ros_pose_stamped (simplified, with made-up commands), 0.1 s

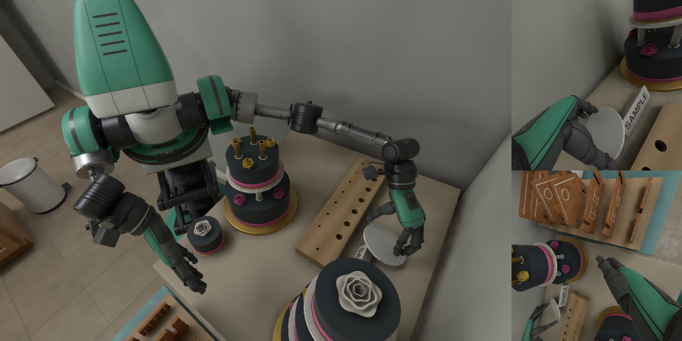R 622 100 224, 4 94 -34, 42 -32 -85, 29, tips 56 104 74, 27 143 96, 4 153 102, -18 145 97, -40 120 88. L 658 508 65, -6 -26 -96, -99 -12 10, 89, tips 15 7 124, 20 -95 127, 4 -99 126, -12 -97 122, -28 -93 108. Base. Camera 896 154 678, -69 13 -71, 30 95 -11
right_pose: {position: {x: 0.6218, y: 0.1001, z: 0.2236}, orientation: {x: -0.802, y: -0.162, z: -0.140, w: 0.558}}
right_gripper: {position: 0.0291}
right_thumb: {thumb_x: 0.0558, thumb_y: 0.1039, thumb_z: 0.0743}
right_index: {index_x: 0.0268, index_y: 0.1431, index_z: 0.0964}
right_middle: {middle_x: 0.0043, middle_y: 0.1529, middle_z: 0.1022}
right_ring: {ring_x: -0.0177, ring_y: 0.1449, ring_z: 0.0973}
right_little: {little_x: -0.0396, little_y: 0.1203, little_z: 0.0885}
left_pose: {position: {x: 0.6582, y: 0.5083, z: 0.0652}, orientation: {x: 0.747, y: -0.651, z: 0.061, w: 0.118}}
left_gripper: {position: 0.0890}
left_thumb: {thumb_x: 0.0149, thumb_y: 0.0067, thumb_z: 0.1243}
left_index: {index_x: 0.0204, index_y: -0.0951, index_z: 0.1272}
left_middle: {middle_x: 0.0039, middle_y: -0.0995, middle_z: 0.1256}
left_ring: {ring_x: -0.0124, ring_y: -0.0971, ring_z: 0.1219}
left_little: {little_x: -0.0276, little_y: -0.0933, little_z: 0.1076}
base: {forward: 0.0000, left: 0.0000, turn_left: 0.000}

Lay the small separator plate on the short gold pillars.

right_pose: {position: {x: 0.6217, y: 0.1000, z: 0.2238}, orientation: {x: -0.802, y: -0.162, z: -0.141, w: 0.558}}
right_gripper: {position: 0.0286}
right_thumb: {thumb_x: 0.0556, thumb_y: 0.1039, thumb_z: 0.0736}
right_middle: {middle_x: 0.0044, middle_y: 0.1530, middle_z: 0.1022}
right_ring: {ring_x: -0.0176, ring_y: 0.1451, ring_z: 0.0971}
right_little: {little_x: -0.0402, little_y: 0.1228, little_z: 0.0852}
left_pose: {position: {x: 0.6582, y: 0.5081, z: 0.0654}, orientation: {x: 0.747, y: -0.651, z: 0.062, w: 0.119}}
left_gripper: {position: 0.0845}
left_thumb: {thumb_x: 0.0149, thumb_y: 0.0017, thumb_z: 0.1243}
left_index: {index_x: 0.0205, index_y: -0.0995, index_z: 0.1252}
left_middle: {middle_x: 0.0039, middle_y: -0.0955, middle_z: 0.1256}
left_ring: {ring_x: -0.0124, ring_y: -0.0931, ring_z: 0.1219}
left_little: {little_x: -0.0276, little_y: -0.0893, little_z: 0.1086}
base: {forward: -0.0002, left: 0.0000, turn_left: 0.000}
